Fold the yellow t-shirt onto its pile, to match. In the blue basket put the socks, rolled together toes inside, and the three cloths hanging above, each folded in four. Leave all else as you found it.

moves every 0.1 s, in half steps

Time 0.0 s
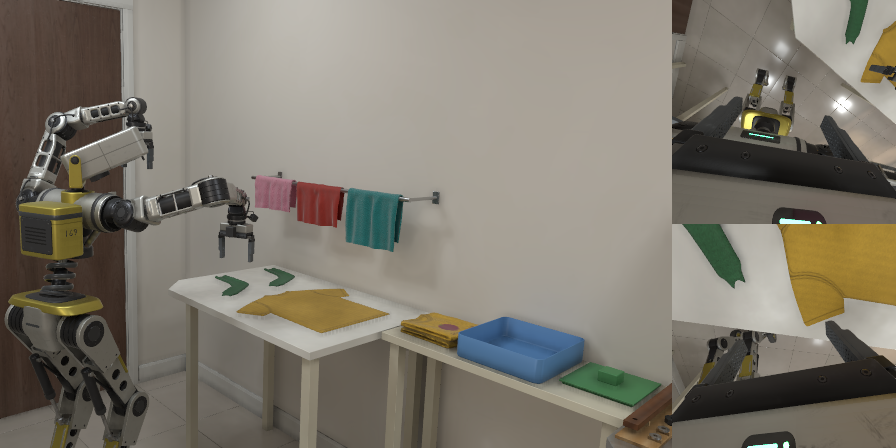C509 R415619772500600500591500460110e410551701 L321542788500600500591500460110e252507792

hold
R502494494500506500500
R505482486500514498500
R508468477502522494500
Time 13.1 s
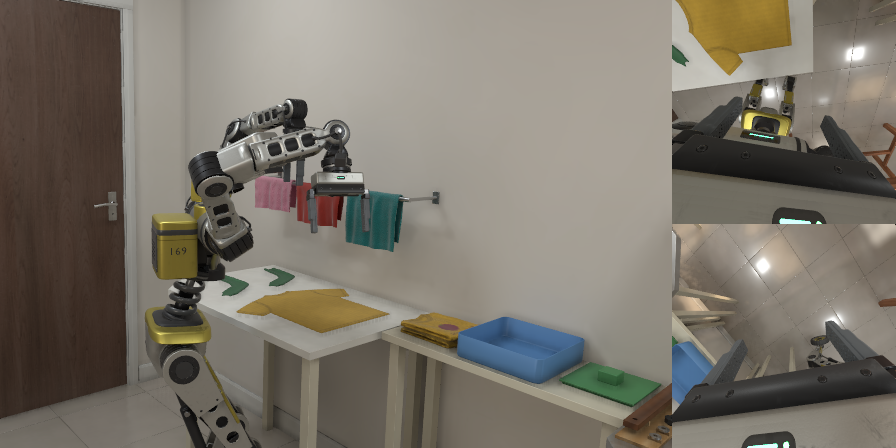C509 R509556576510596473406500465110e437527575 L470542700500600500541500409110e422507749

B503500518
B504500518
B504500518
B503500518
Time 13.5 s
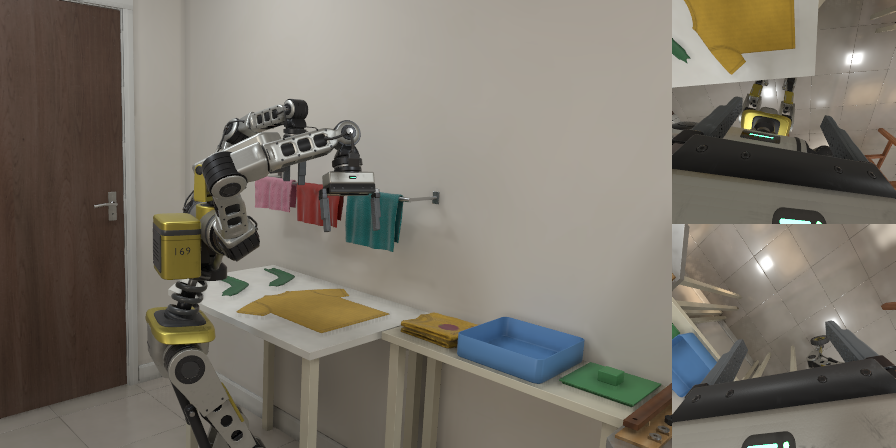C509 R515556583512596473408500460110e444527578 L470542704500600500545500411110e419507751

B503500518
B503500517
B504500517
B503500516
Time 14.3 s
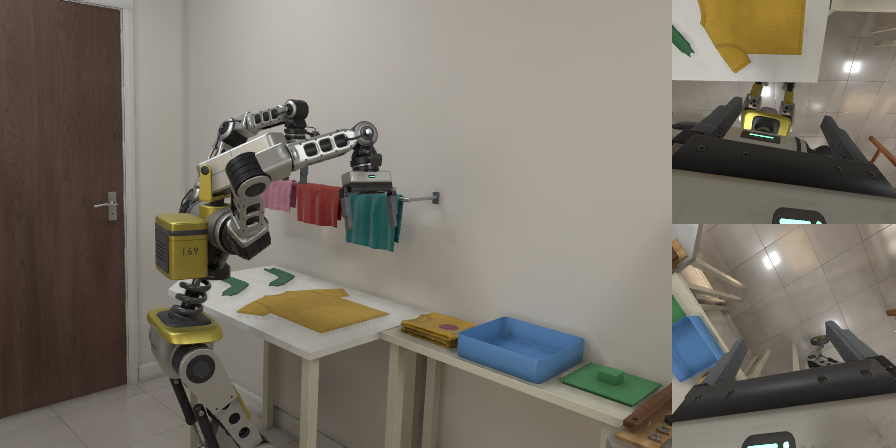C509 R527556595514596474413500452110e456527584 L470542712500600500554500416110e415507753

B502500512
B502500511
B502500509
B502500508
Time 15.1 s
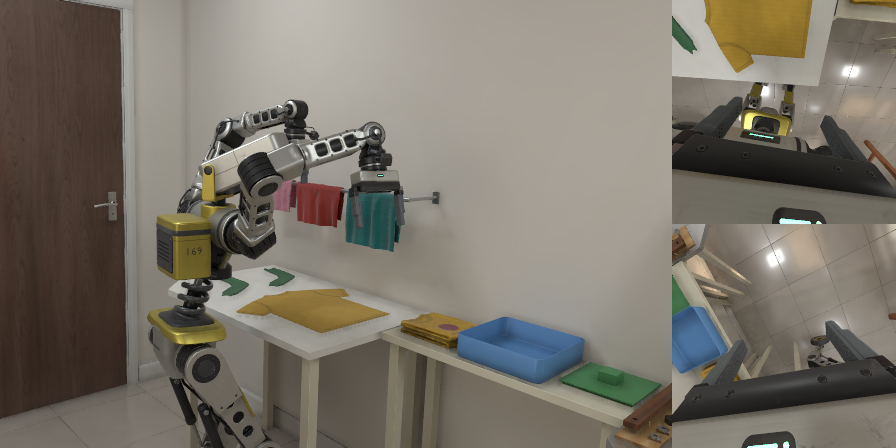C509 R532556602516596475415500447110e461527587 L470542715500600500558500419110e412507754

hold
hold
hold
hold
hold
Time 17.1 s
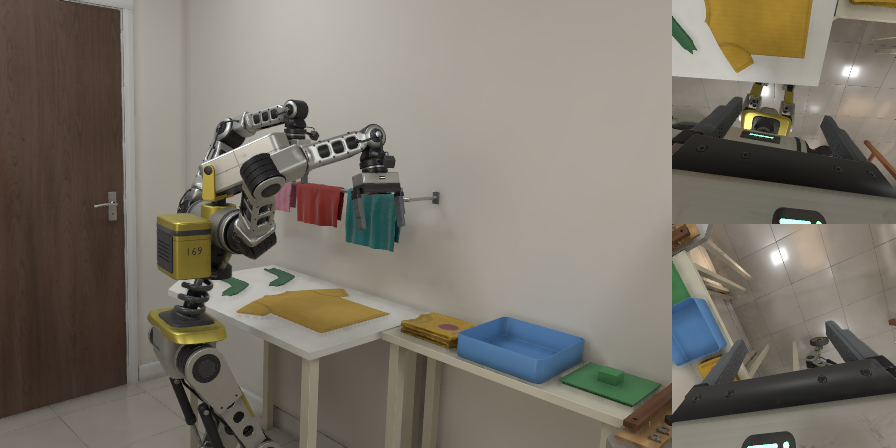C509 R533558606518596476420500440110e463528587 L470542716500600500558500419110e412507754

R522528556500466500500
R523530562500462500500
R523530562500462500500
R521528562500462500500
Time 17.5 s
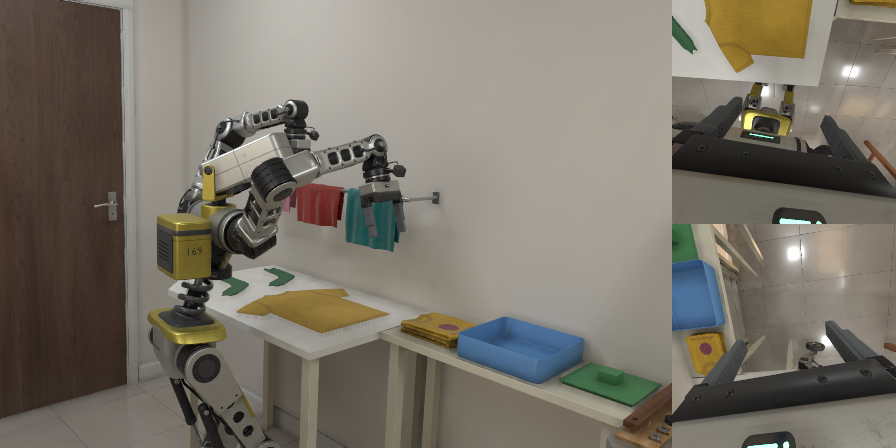C509 R538564619523595482439500421110e469530587 L470542716500600500558500419110e412507754

R521528562502462498500
R523530562502462498500
R523530562500462500500
R523530562500462500500
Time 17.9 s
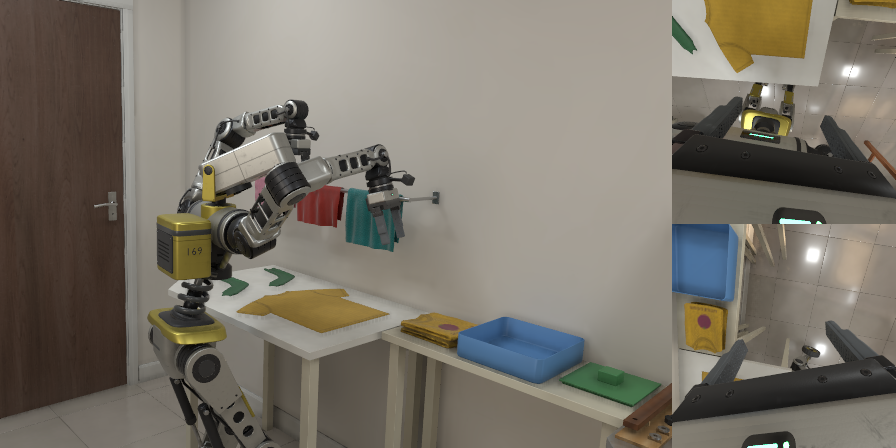C509 R543571633528595489464500407110e477532588 L470542716500600500558500419110e412507754

R521528562500462500500
R521528562502464498500
R521528562502464498500
R521530562500462500500
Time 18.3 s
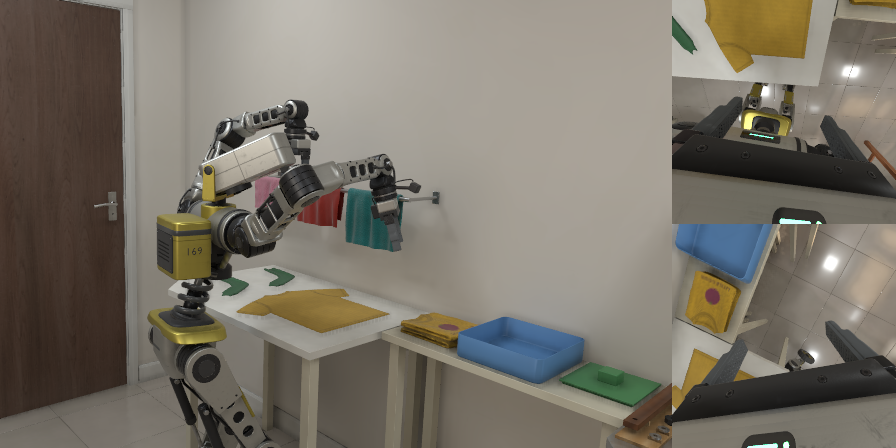C509 R548577646530595497491500400110e484533591 L470542716500600500558500419110e412507754

R521530562500462500500
R521528562502462500500
R521528562502462498500
R521528562502462498500
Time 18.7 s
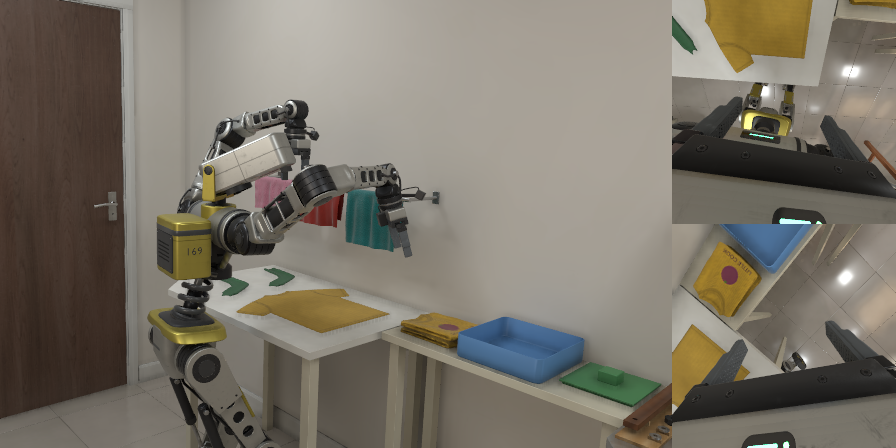C509 R552583659530595506519500402110e492533597 L470542715500600500558500419110e412507754

R519528562500462500500
R519528562500464500500
R519530564500464498500
R521528562502462498500
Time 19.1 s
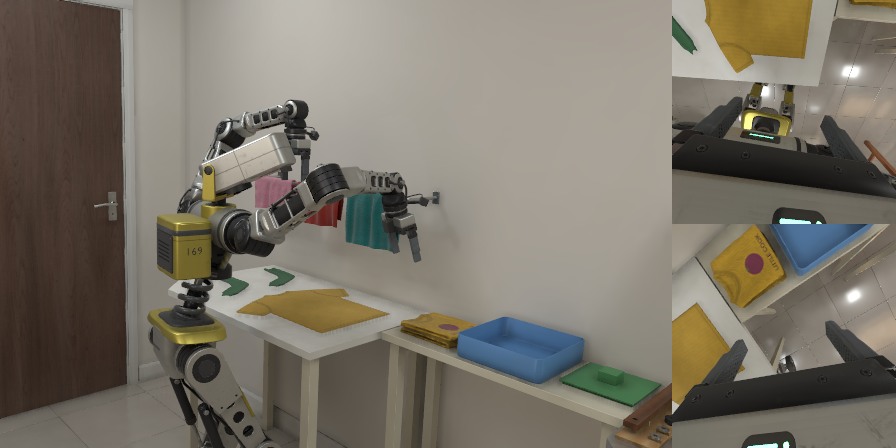C509 R556589673527595513545500411110e499532605 L470542716500600500558500419110e412507754

R519528562502462500500
R518526555500466500500
R516524551500470498500
R513518541502476498500
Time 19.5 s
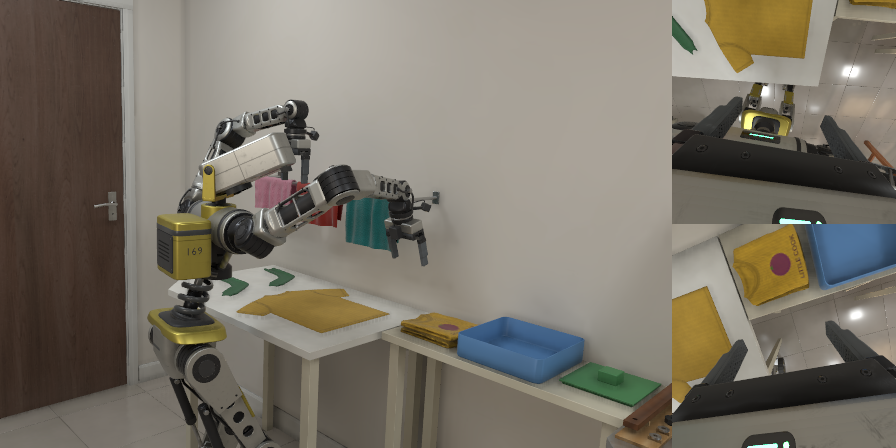C509 R560595684523595520565500424110e506534614 L470542716500600500558500419110e412507754

R510514529502482500500
R505508514500490500500
hold
hold
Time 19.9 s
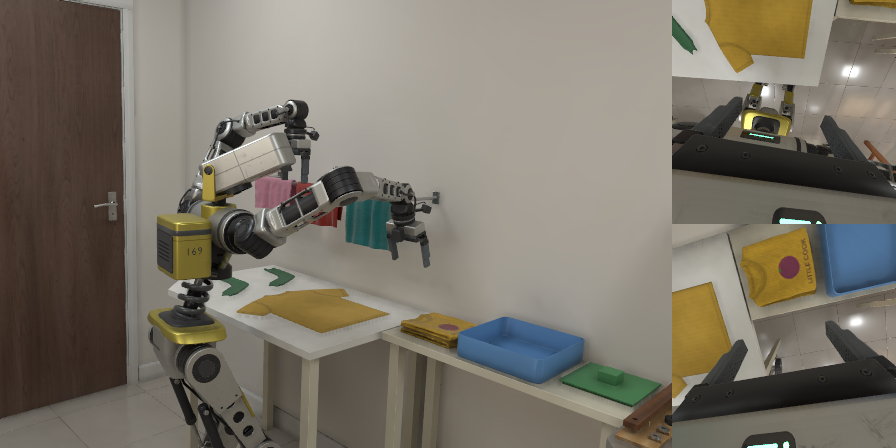C509 R561596687522595521570500429110e508534617 L470542716500600500558500419110e412507754

hold
hold
L500500500498500500500
L502500496494498500500
L507502492488498499500
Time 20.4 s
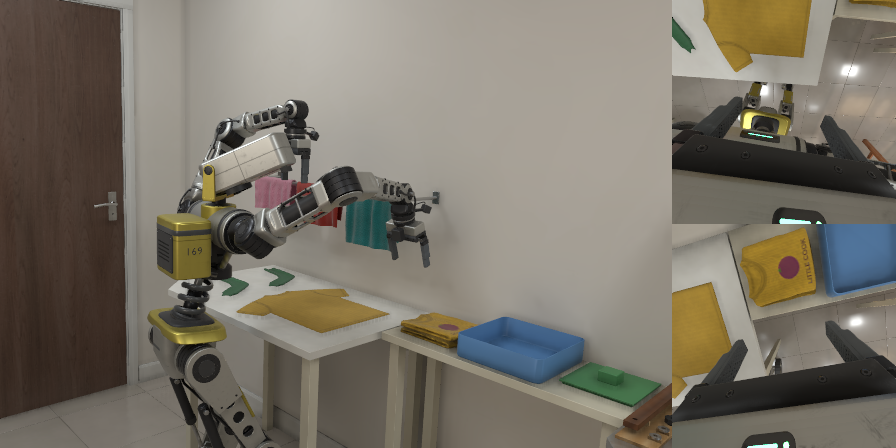C509 R561596687522595522570500429110e508534617 L470542715500600498558498419110e412507755

L511502489482496497500e497504512
L513500487476494496500e495504516
L515496483470492496500e496506522
L520494479464490495500e498508528
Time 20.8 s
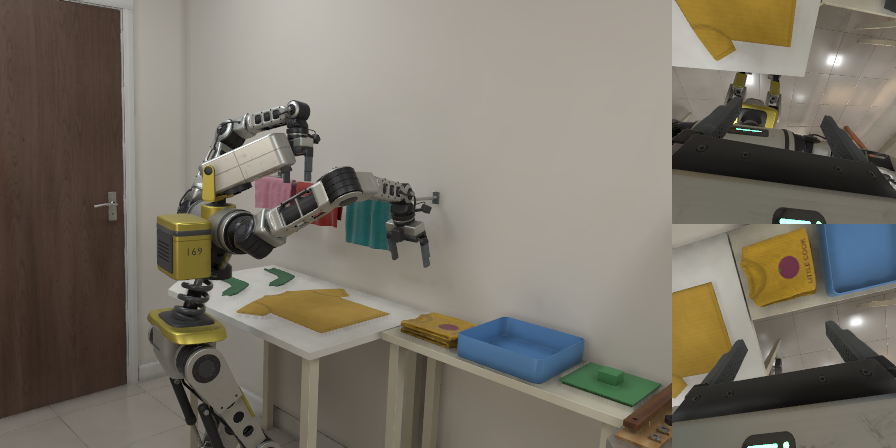C509 R561596687522595522570500429110e508535617 L472542712503598481561483423110e412508758

L524490476458488497500e497512534
L526482474450484496500e497514538
L528476470444478500500e499520542
L529466466437476505500e503526546
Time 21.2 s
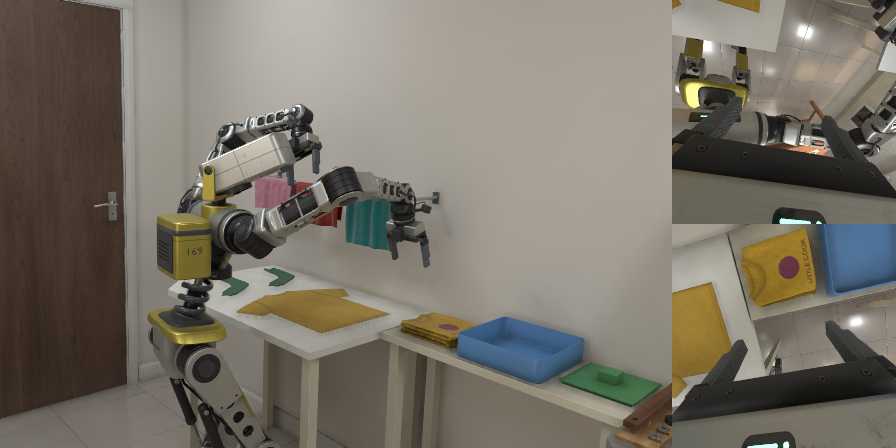C509 R561596687522595522570500429110e508535617 L478538707509586449569458441110e411511766

L529456460431472511500
L525444456422470522500
L519432457415468536500
L518418469410468549500e519560562
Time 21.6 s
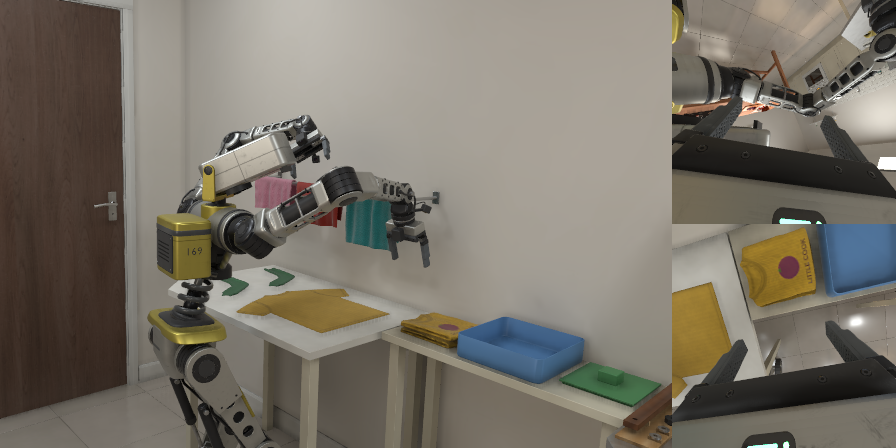C509 R561596687522595522570500429110e508535617 L483527698514548413585450486110e413519777

L521408490405470561500e521570564
L527406516402474573500e518576561
L535410547400476583500e512580559
L545422574399480591500e506586557
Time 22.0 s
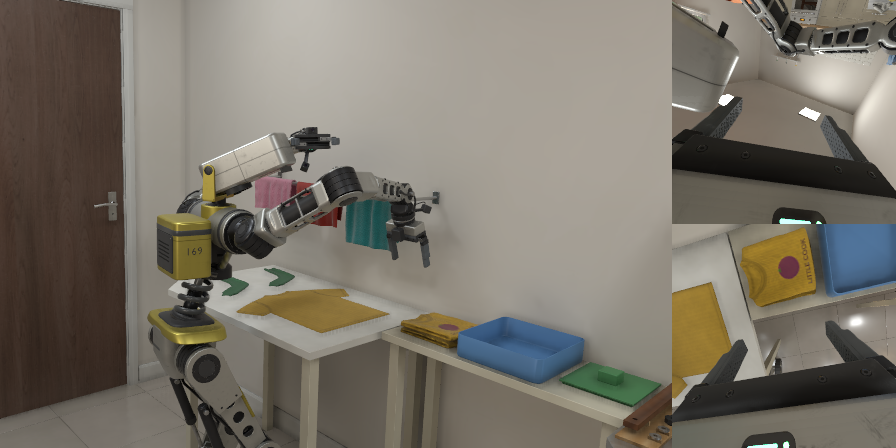C509 R561596687522595522570500429110e508535617 L489507700525490404597505525110e417534790

L553446598398486599500e502590552
L560476617398492603500e496594548
L561510627400498607500e489596543
L559544629402502607500
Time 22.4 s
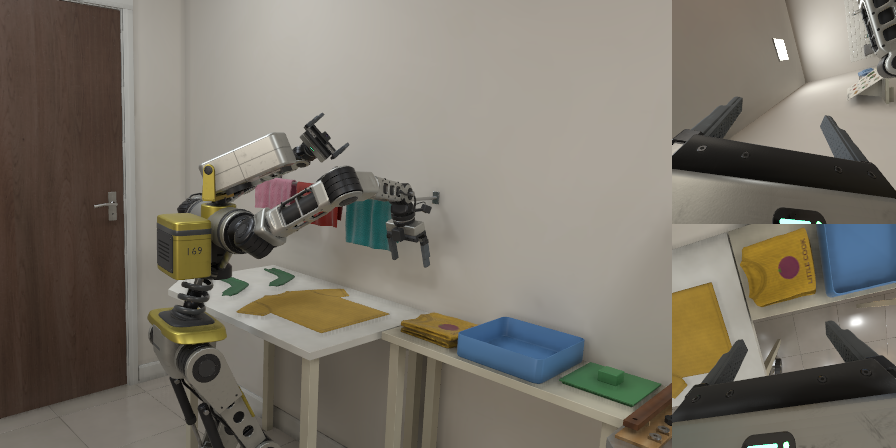C509 R561596687522595522570500429110e508534617 L501502724555456429560580497110e416553800

L549578622402504609500
L536608607404508609500
L519632590408510607500
L499652568414508606500e457578513
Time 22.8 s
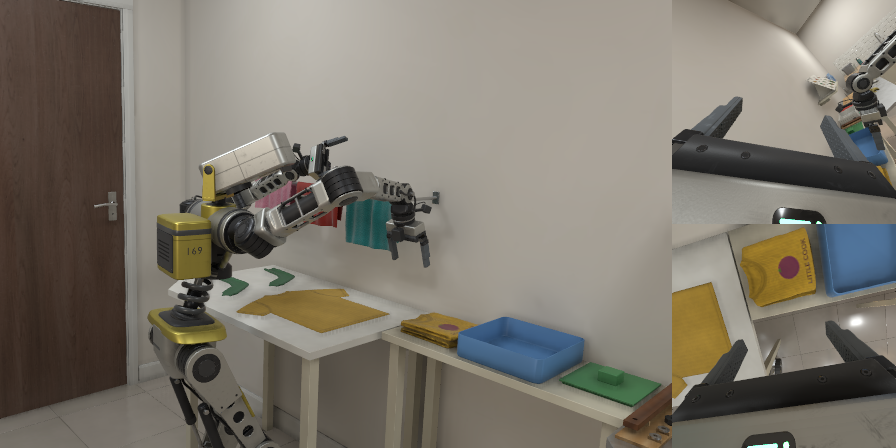C509 R561596687522595522570500429110e508534617 L509523747584472454488574434110e408572806

L481668543422506607500e453578511
L468684522432502605500e456568505
L458696505446496602500e462556499
L446702496458490601500e466548497
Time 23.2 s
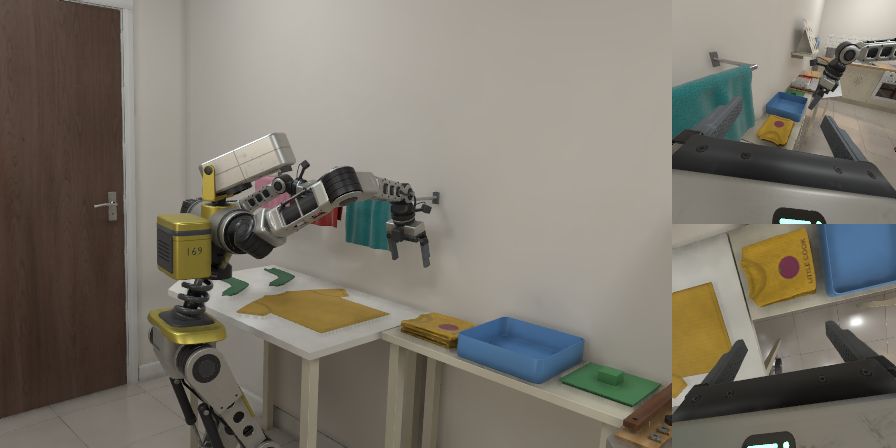C509 R561596687522595522570500429110e508534617 L502562753588518457455507411110e399587807

L434702495469484598500e470540496
R500500500 L420692496479478595500e474536494
L408676499485474589500e472534494
L398656502492472584500e474528494
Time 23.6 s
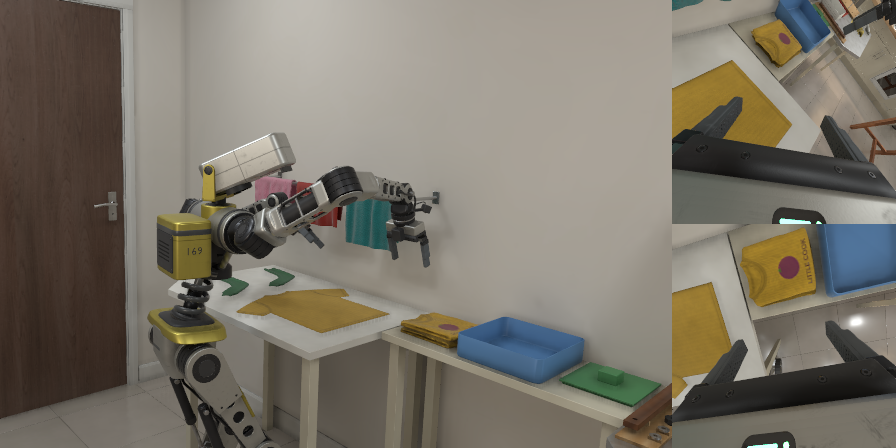C509 R561596687522595522570500429110e508534617 L486602752565565460480464409110e392596806

L391636504496472578500e479524492
L389614506501470572500e479522492
L389596508505472567500e480522493
L393578508508474559500e480520493
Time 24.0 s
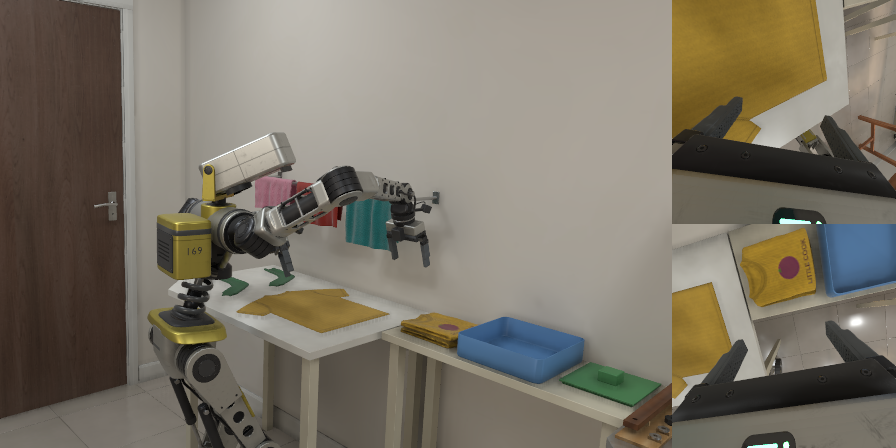C509 R561596687522595522570500429110e508534617 L462628753530590470521463410110e386601804

L401562511510476553500e484516493
L409548511513478547500e486514493
L419538510513480541500e488512495
L429528509514482533500e488510495
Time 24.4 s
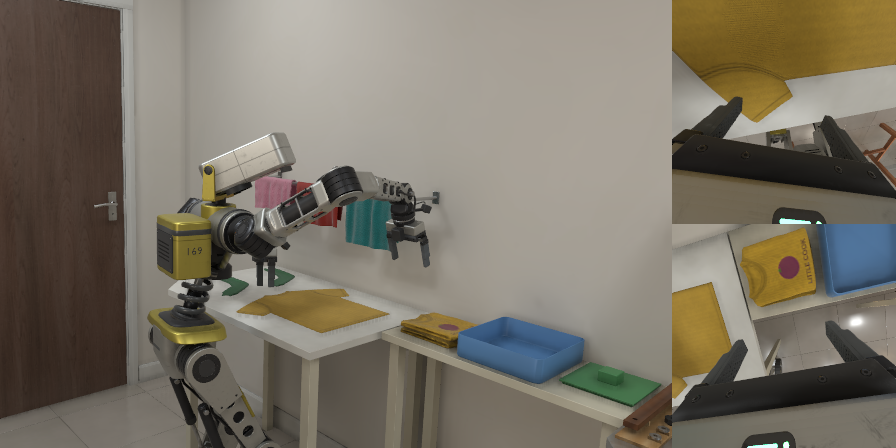C509 R561596687522595522570500429110e508534617 L442639755501598480546481413110e382604803

L441520510512486527500e490508495
L451514508510490523500e492506495
L463510507509492519500e496506498
L476506504507494513500e498504500
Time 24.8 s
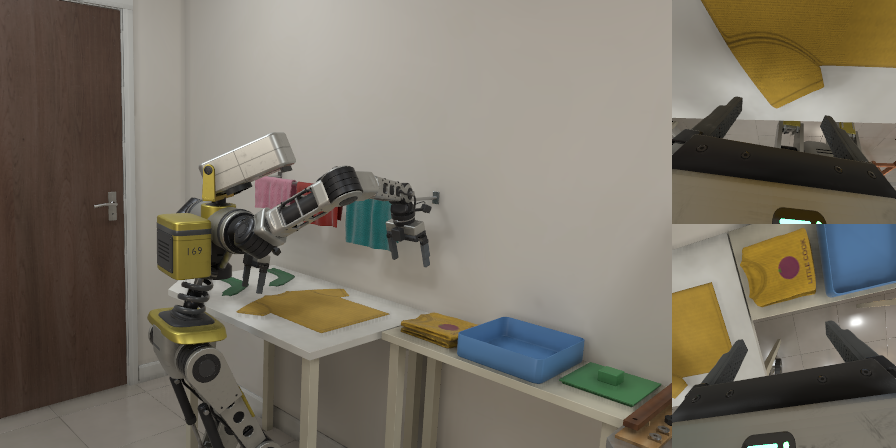C509 R561596687522595522570500429110e508534617 L431642756486598487556497417110e380605802

L486502503e498502498
L494500502
hold
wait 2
R500500496
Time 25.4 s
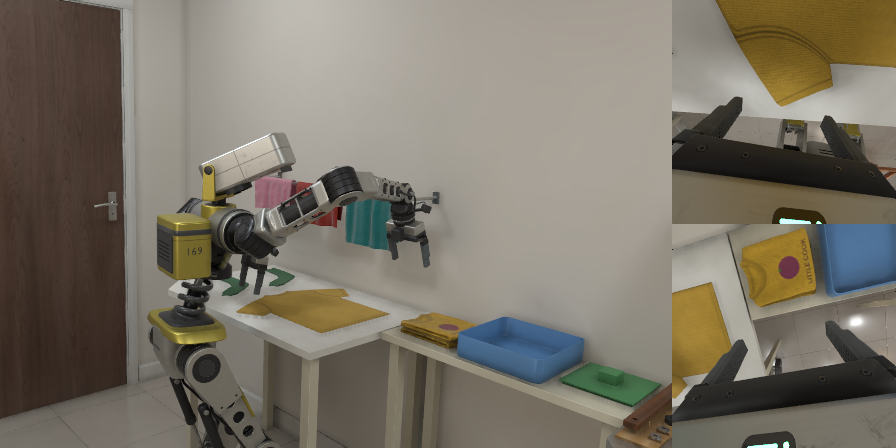C509 R561596687522595521570500429110e508534617 L429643757483598488557500418110e379605802

R503502484500504500500
R505504466498508500500
R506508448498512502500
R505512434496514502500
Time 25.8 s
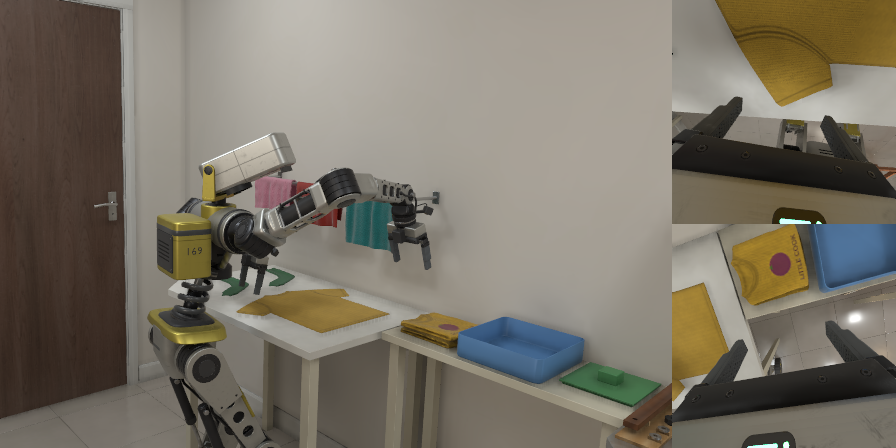C509 R562597681523595519566499425110e507536612 L429643757483598488557500418110e379605802

R504518422496518502500
R498524414496522504500
R493534409496524506500
R485546411495522508500
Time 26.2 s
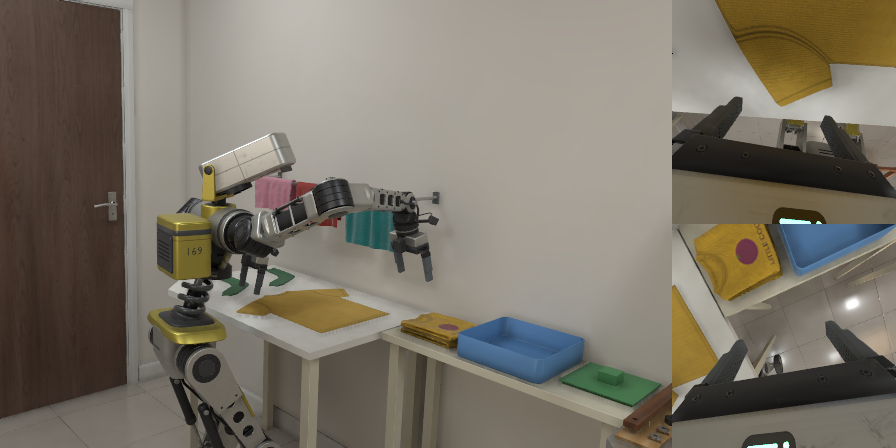C509 R562602663523596513554499416110e502542601 L429642757483598488557500418110e379605802

R474556418497522510500
R465566431497520512500
R458574451499518512500e483582453
R452580472499514512500e489596461
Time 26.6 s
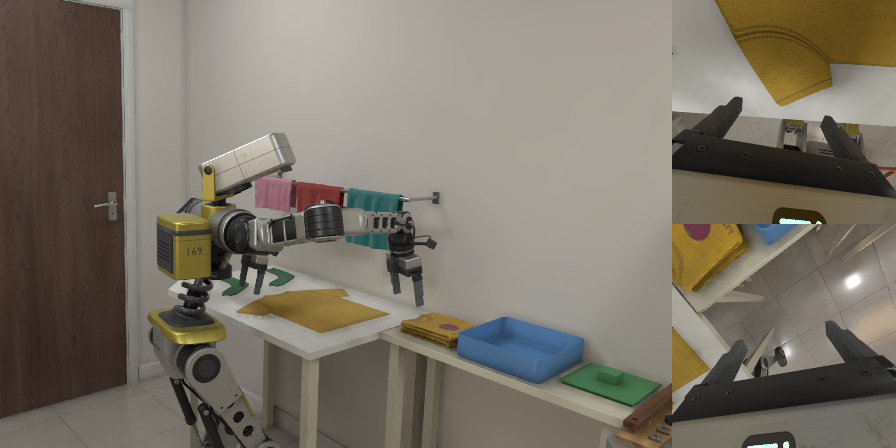C509 R555616648517598509541501409110e498556589 L429643757483598488557500418110e379605802

R446582500501508512500e496602476
R442580526501504512500e503602492
R438572552503498510500e509606509
R438562574504492506500e516606523
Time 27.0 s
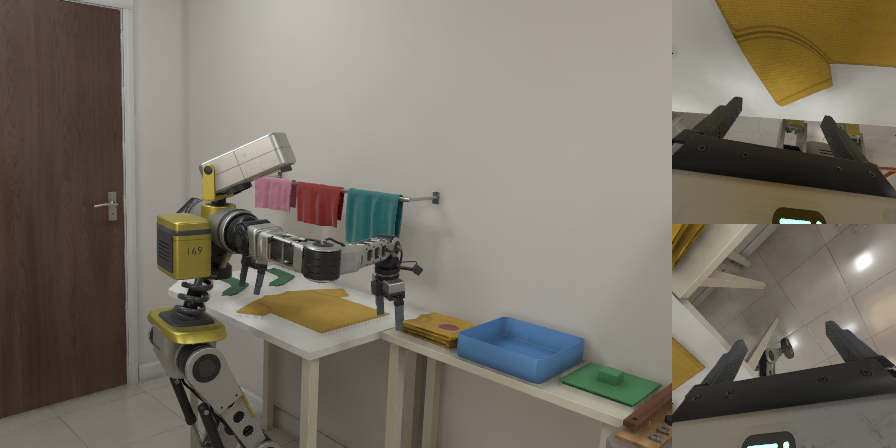C509 R543633652509599510538506408110e498579586 L429642757483598488557500418110e379605802

R441544598506488500500e527600544
R440530612506484496500e534588559
R437514618506482494500e537578571
R433500617507480490500e538566583
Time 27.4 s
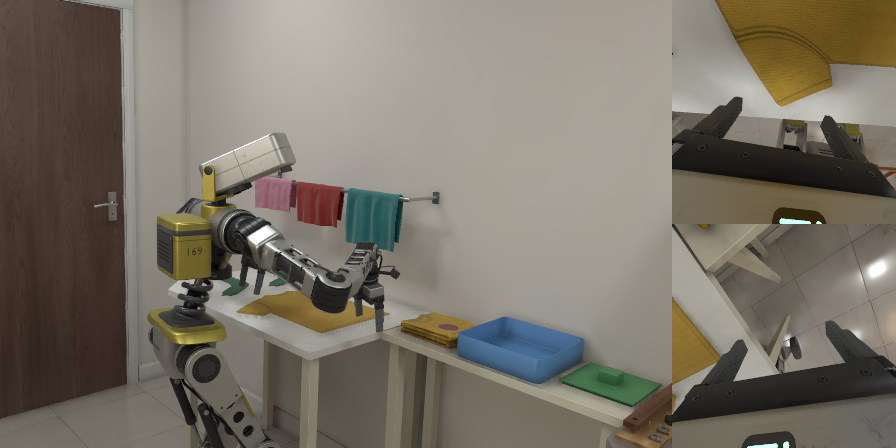C509 R530640675510598515548509413110e505598598 L429642757483598488557500418110e379606802

R431490613507480488500e538552589
R428486603505482488500e535538593
R425484591505484488500e531528593
R426480579505486488500e528516588
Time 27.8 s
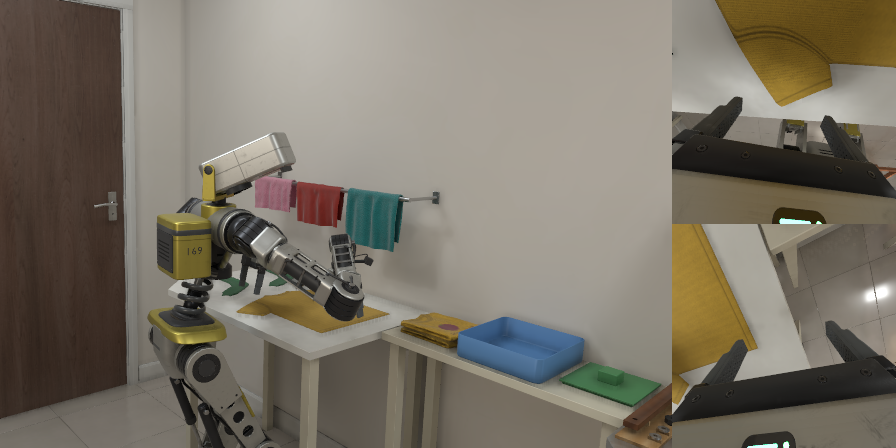C509 R514637697516597520560507420110e512607618 L429642757483598488557500418110e379605802

R429480565503486490500e524508584
R434482551503488490500e520500578
R441486540503490490500e515498567
R452486531503492490500e510496559
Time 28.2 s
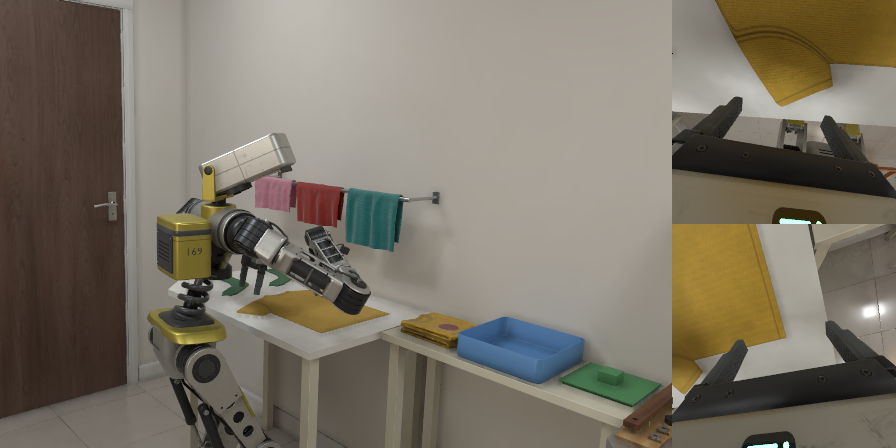C509 R500633709522595524567503426110e517608635 L429643757483598488557500418110e379606802

R460488523503494490500e506494549
R469492516501494492500e507492539
R479494510500496496500e504494526
R490498505500498498500
